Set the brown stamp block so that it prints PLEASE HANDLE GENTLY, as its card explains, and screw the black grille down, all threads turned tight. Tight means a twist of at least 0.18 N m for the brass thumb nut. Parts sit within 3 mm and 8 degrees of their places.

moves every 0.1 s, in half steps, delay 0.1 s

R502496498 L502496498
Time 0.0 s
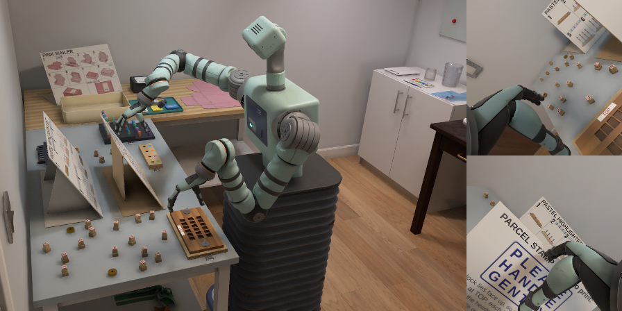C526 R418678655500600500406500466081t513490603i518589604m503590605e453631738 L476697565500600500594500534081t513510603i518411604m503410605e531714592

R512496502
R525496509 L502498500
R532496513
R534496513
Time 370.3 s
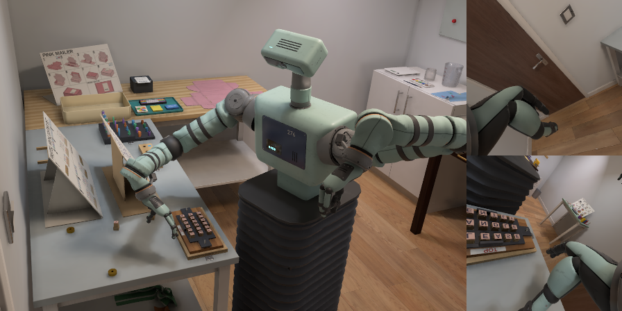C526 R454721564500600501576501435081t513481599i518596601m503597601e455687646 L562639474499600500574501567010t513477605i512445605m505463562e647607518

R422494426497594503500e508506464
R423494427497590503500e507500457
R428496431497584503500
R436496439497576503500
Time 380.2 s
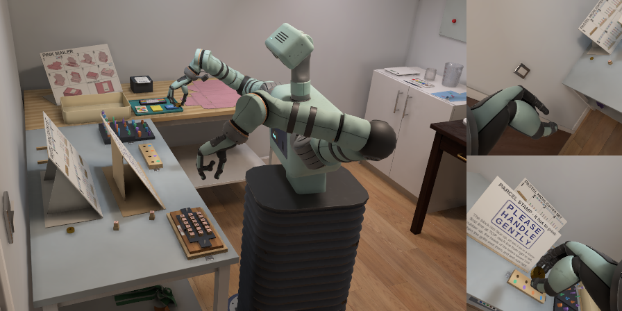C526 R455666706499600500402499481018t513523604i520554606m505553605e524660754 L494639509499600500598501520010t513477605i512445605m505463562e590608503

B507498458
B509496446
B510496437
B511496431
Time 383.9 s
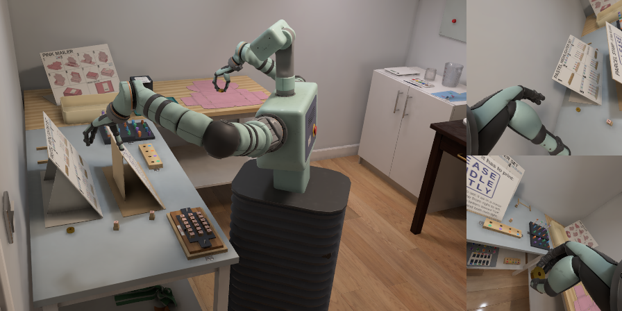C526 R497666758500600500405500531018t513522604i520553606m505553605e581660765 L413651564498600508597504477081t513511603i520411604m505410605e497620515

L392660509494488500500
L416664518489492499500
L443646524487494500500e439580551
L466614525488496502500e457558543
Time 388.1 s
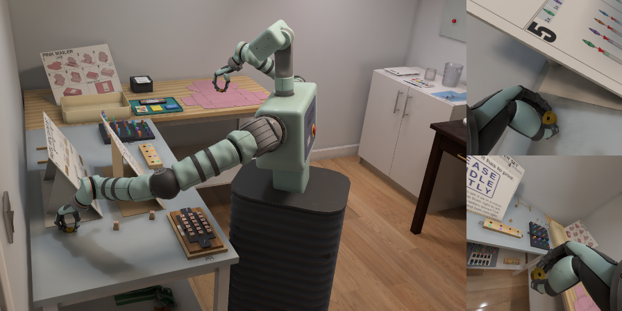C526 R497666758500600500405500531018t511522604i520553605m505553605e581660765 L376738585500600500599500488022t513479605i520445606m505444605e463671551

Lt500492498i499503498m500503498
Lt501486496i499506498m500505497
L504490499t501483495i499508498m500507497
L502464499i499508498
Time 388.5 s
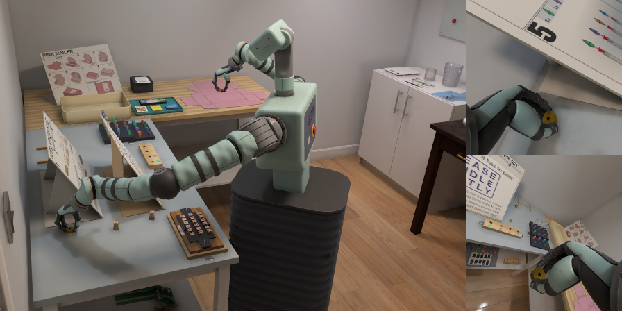C526 R497666758500600500405500531018t512522605i520553605m505553605e581660765 L376738585500600500599500488019t513478604i520446605m505446605e463671551

L502434499i499509497m500508497
L504408499e498450473
L506390500
L521382500
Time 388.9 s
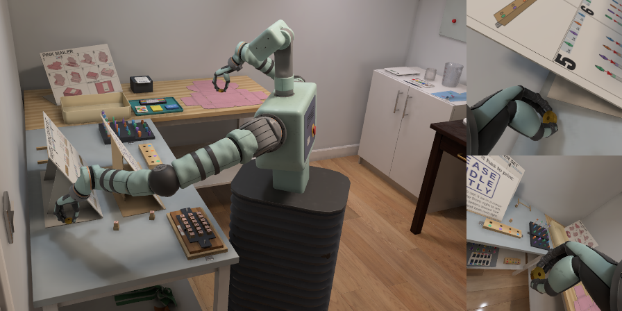C526 R497666758500600500405500531018t512522605i520553605m505553605e581660765 L376726585499600500599500488018t513477604i521447605m506446605e463664547

L544390499
L577414499
Rt504518495i498491497 L607442500
L623466499t502484495
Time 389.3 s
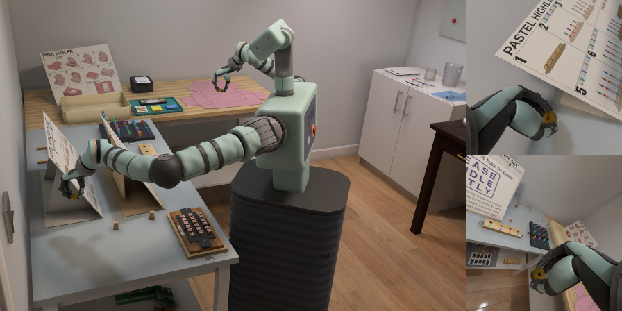C526 R497666758500600500405500531018t512522605i520553605m505553605e581660765 L386704585499600499599501488018t513477604i521447605m506446605e467652535

L628484501
L628494508
Rt501517495 L624498520
L616498543
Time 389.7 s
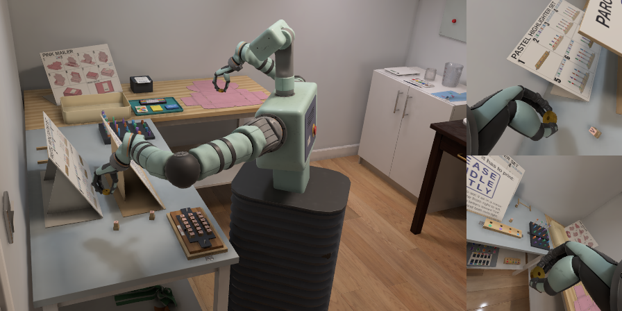C526 R497666758500600500405500531019t514522605i519554605m505553605e581660765 L413700586498600500599502488018t513477604i521447605m506446605e478643522

L607498565e485502511
L590500587
L574500602
L560500611
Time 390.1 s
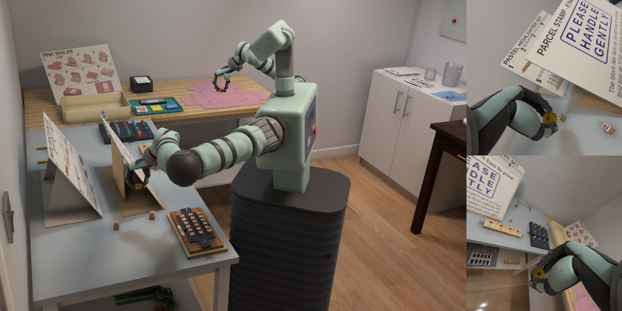C526 R497666758500600500405500531019t514522605i519554605m505553605e581660766 L435700600499600500599501488018t513477604i521447605m506446605e476644524

Rt500517495 L551502614
L544510612
L541520602
L534534581
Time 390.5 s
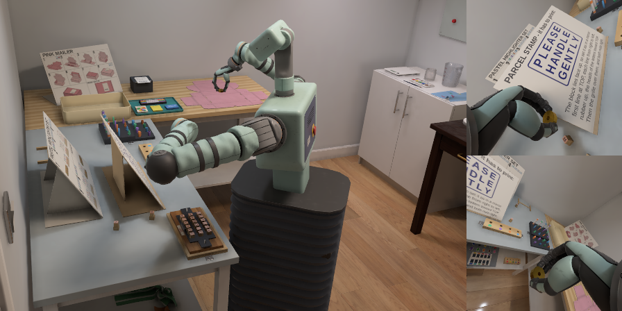C526 R497666758500600500405500531019t514522605i519554605m505553605e581660766 L447701624500600500599500488018t513477604i521447605m506446605e460655547

L525546559502500499500t503484495
L515550533
L508544512
L504524501
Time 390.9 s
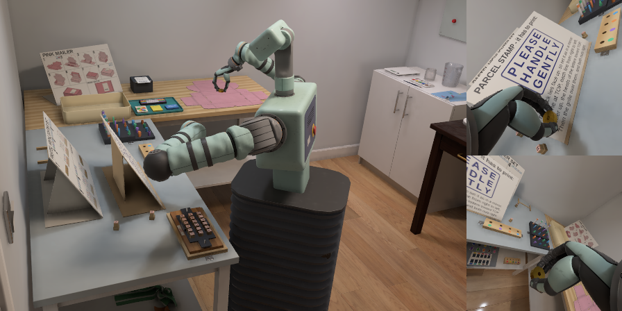C526 R497666758500600500405500531019t513522605i519554605m505553605e581660765 L452711639500600500599500488018t514477604i521447605m506446605e456664563

L502506499
Rt500517495
hold
L501496497
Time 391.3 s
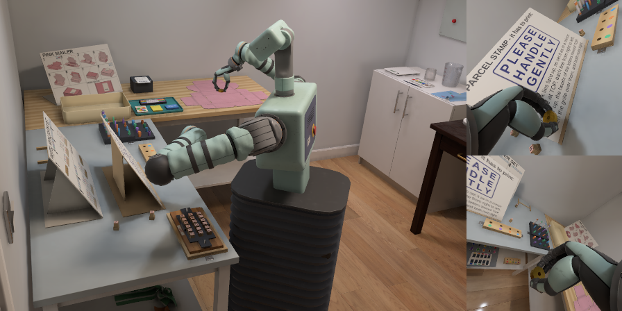C526 R497666758500600500405500531019t513522605i519554605m505553605e581660765 L452715639500600500599500488018t514477604i521447605m506446605e457666564

hold
L501496496
L501496496
hold
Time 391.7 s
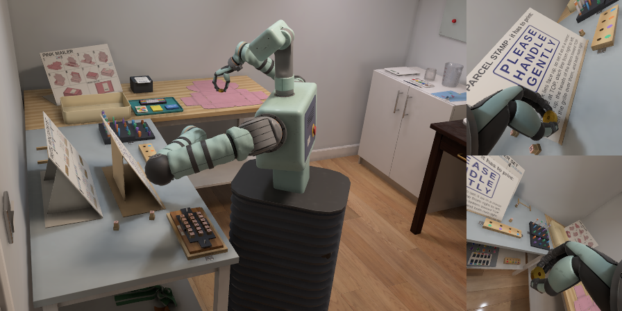C526 R497666758500600500405500531019t512522605i519554605m505553605e581660765 L452715639500600500599500488018t514477604i521447605m506446605e457666564

L501496497
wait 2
B499500504
B497500514
Lt500484496m499507498 B495500526
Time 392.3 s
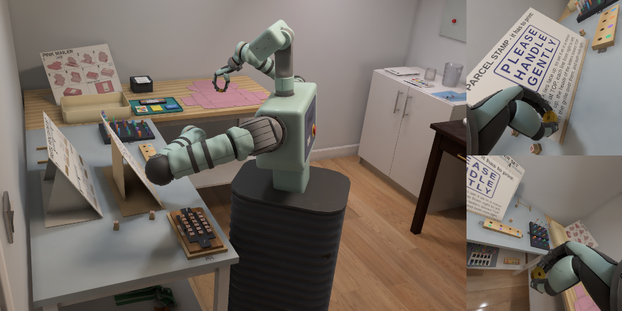C526 R496666758500600500405500530019t512522605i519554605m505553605e581660766 L452715638500600500599500488018t514477604i521446605m506446605e457666563

B493501537
B491501548
B489500557
B488500565
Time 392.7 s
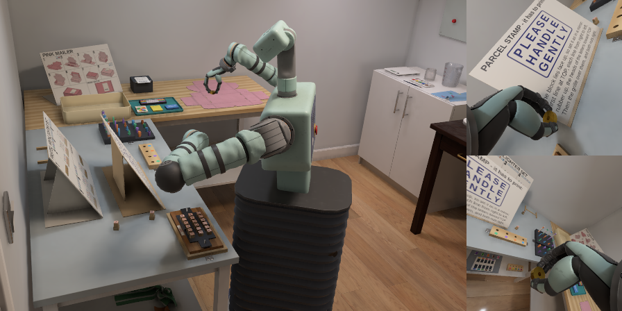C526 R486666749500600500402500520019t512522605i519554605m505553605e569660766 L455715626500600500600500499018t513477605i521447605m505446605e468666551

B487501571
B486501574
B486500575
B486500575
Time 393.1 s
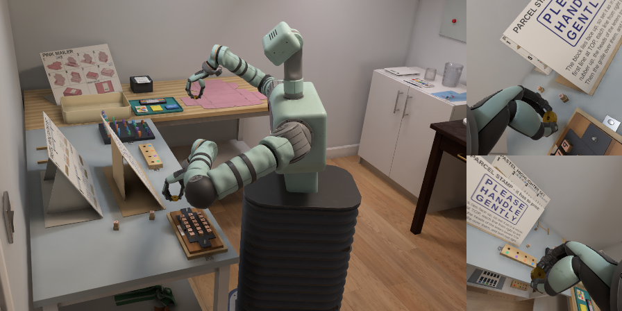C526 R468666729500600500400500499019t512522605i519554605m505553605e546660763 L464715602500600500598500520018t513477605i521447605m505446605e493666532

B487500572
B487500567
B488501560
B491501551
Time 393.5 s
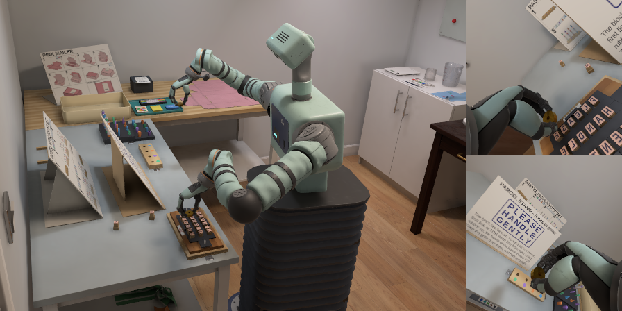C526 R455666705500600500403500477019t512522605i519554605m505553605e523660755 L479715580500600500591500541018t513477605i521447605m505446605e522666518

B493500541
B494500530
B496500518
hold
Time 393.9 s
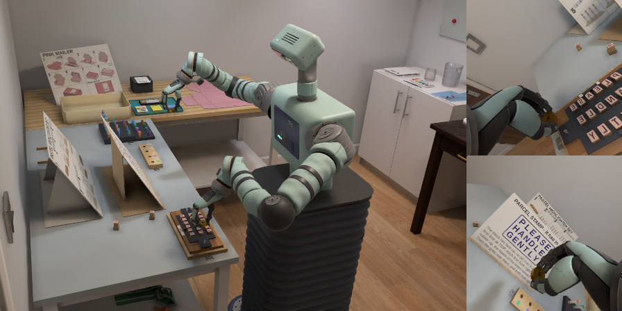C526 R450666689500600500407500464019t512522605i519554605m505553605e510660748 L490715568500600500585500553018t513477605i521447605m505446605e541666512

hold
hold
hold
hold
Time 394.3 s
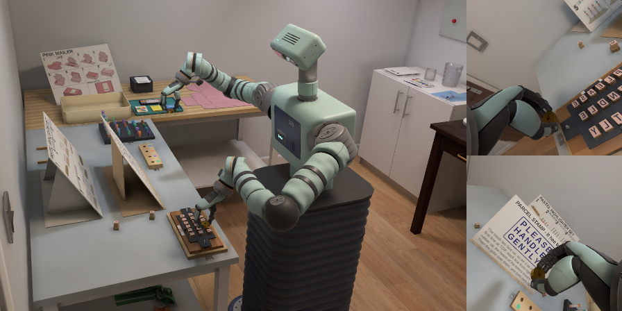C526 R449666688500600500407500463019t512522605i519554605m505553605e509660747 L491715567500600500584500554018t513477605i521447605m505446605e542666512

hold
R503498497500498500500
R506506491500492500500
R508516480500480500500
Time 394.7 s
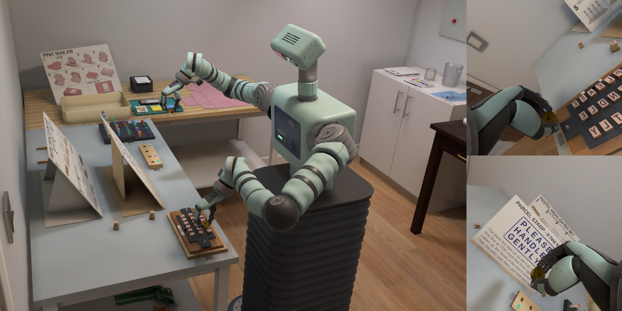C526 R449666688500600500407500463019t512522605i519554605m505553605e509660747 L491714567500600500584500554018t513477605i521447605m505446605e542666512

R512528466500464500500e487548480
R516540450500450500500e480562468
R520546435500438500500e477562461
R527548422500424500500e474552457
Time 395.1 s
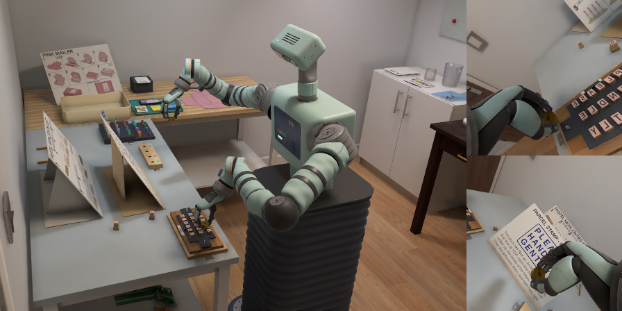C526 R451673681500600500420500440019t512522605i519554605m505553605e507670743 L491715568500600500584500554018t513477605i521447605m505446605e542666512

R537550409500408500500e467542454
R549550395498394499500e453528446
R556546389498384499500e438510440
R561538391498382499500e430492433
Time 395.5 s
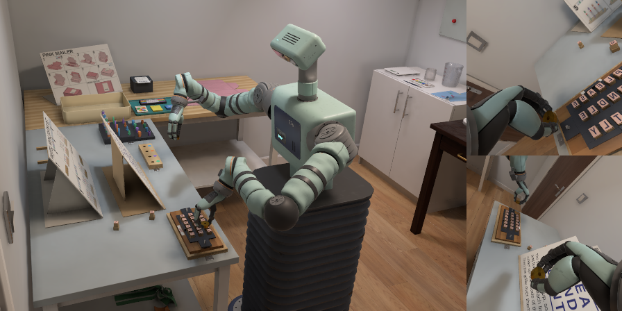C526 R459685661500600500475500403019t512522605i519554605m505553605e499679733 L491715568500600500584500554018t513477605i521447605m505446605e542666512

R566530401498384499500e428480428
R567524413498388499500e427470423
R567522424498392499500e430464418
R567520436498396499500e436458412
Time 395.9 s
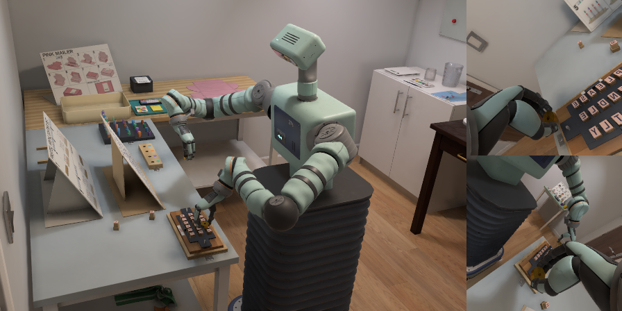C526 R472693639500600500559500420019t512522605i519554605m505553605e484675718 L490715567500600500584500554018t513477605i521447605m505446605e542666512

R565518446500400500500e445454411
R562516458500406500500e452450410
R558516469500412500500e463448416
R551516482500418500500e471448422
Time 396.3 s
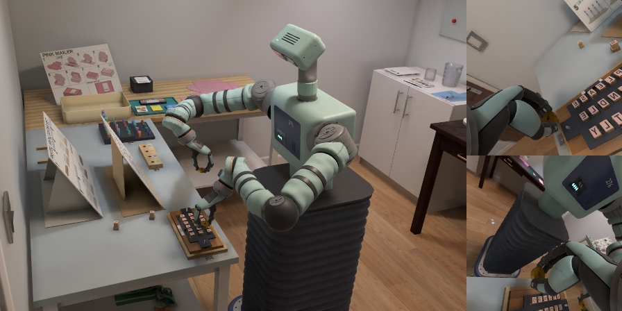C526 R486698627500600500599500484019t512522605i519554605m505553605e471665698 L491715567500600500584500554018t513477605i521447605m505446605e542666512

R542514491500428500500e480450432
R533512498498440499500e487454441
R525508502498450499500e492462456
R516504504500464500500e496472466
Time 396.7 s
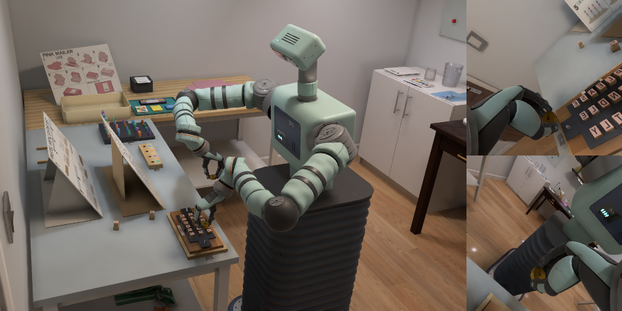C526 R495702624500600500592500539019t512522605i519554605m505553605e467654683 L491715567500600500584500554018t513477605i521447605m505446605e542666512

R509502504500478500500e497482480
hold
R502498501500498500500
Lt501484495i497509497m501508497
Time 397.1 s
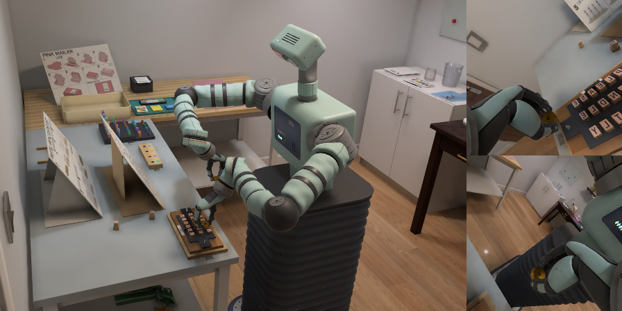C526 R497704624500600500583500556019t512522605i519554605m505553605e466650678 L491715567500600500584500554018t513477605i521447605m505446605e542666512

hold
hold
R489504496
R468516487
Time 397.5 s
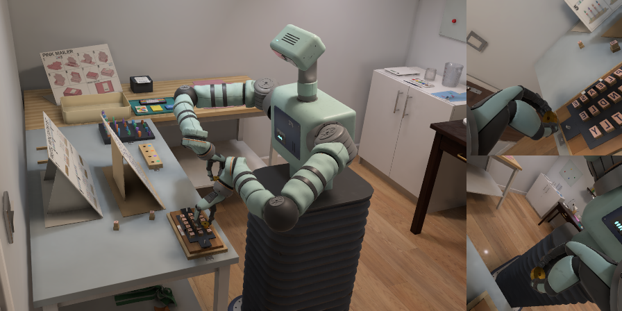C526 R497704624500600500583500556019t512522605i519554605m505553605e466650678 L491715567500600500584500554019t513477605i519446605m506446605e542666512

R448526479
R431534472
R428538471
R431538472
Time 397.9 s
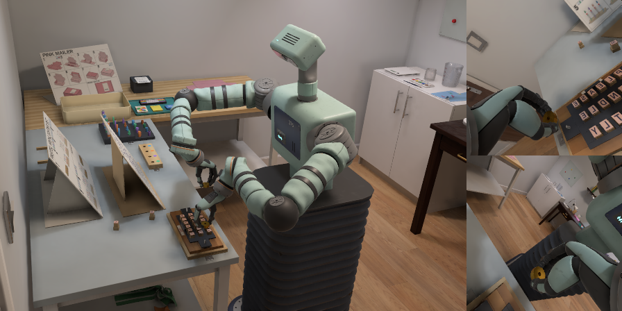C526 R486710620501600500583499556019t512522605i519554605m505553605e466653674 L491715567500600500584500554019t513477605i519446605m506446605e542666512

R446536478
R463536485
R478534491
R489528496
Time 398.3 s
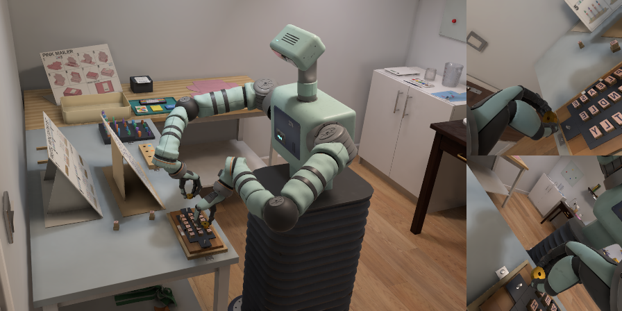C526 R474719615501600501583499556019t512522605i519554605m505553605e468658668 L491715567500600500584500554019t513477605i519446605m506446605e542666512

R498516499
R501504503
hold
Rt502517494i500491497m500494498
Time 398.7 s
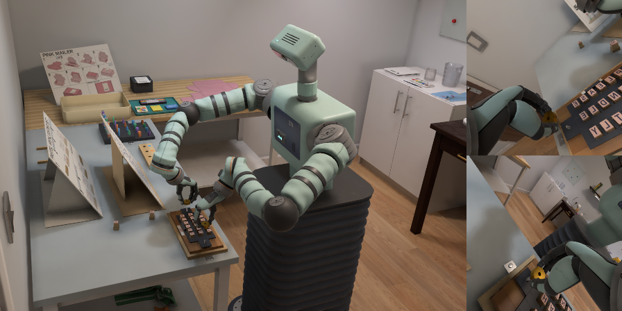C526 R472723614501600500583499556019t512522605i519554605m505553605e469661666 L491715567500600500584500554019t513477605i519446605m506446605e542666512

hold
Li499508498m499507497
hold
hold
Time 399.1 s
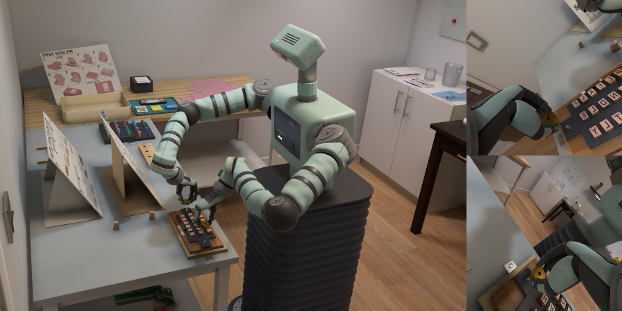C526 R472723614500600500583500556018t512523604i520554605m505554605e469661666 L491715567500600500584500554019t513477605i519446605m506446605e542666512

L504518501
L504538501
L504536500
L504526500
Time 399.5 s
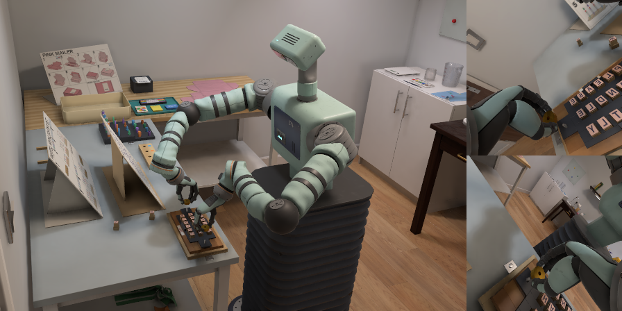C526 R472723614500600500583500556018t512523604i520554605m505554605e469661666 L491719567500600500584500554019t513477605i519446606m505446605e543669513

L502514501
Rt503516495i498490497m500492497
hold
hold
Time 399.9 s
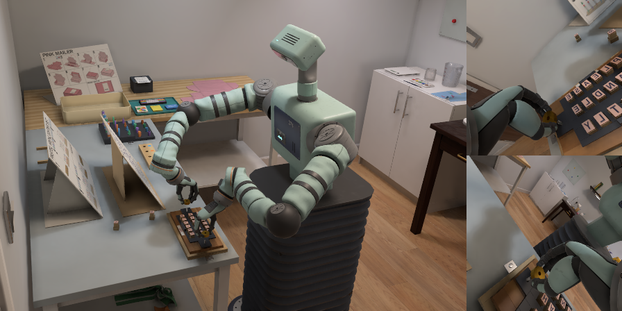C526 R472723614500600500583500556018t513523604i520554605m506554605e469661666 L491723567500600500584500554019t513477605i519446606m505446605e544672513

hold
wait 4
L501498503
hold
L503496503
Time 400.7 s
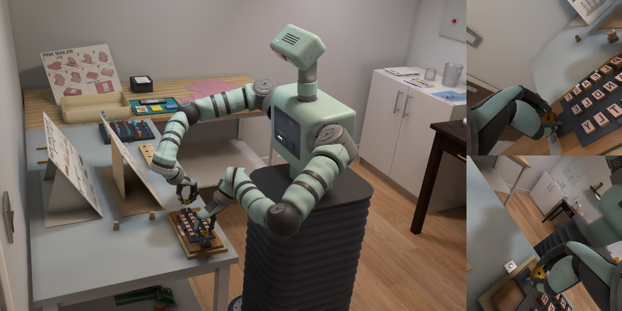C526 R472723614500600500583500556018t514523604i520554606m506553605e469661666 L491723567500600500584500554019t513477605i519446606m505446605e544672513

hold
hold
R503504499 L501504503
R503510497 L501510503
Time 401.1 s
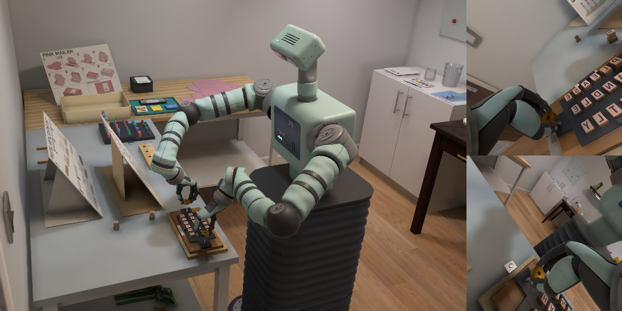C526 R472723614500600500583500556018t514523604i520554606m506553605e469661666 L491723567500600500584500554019t513477605i519446606m505446605e544672513

R503510497 L503512503
R503508499 L504510501
R502508501 L502508501
R501506503 L502506501
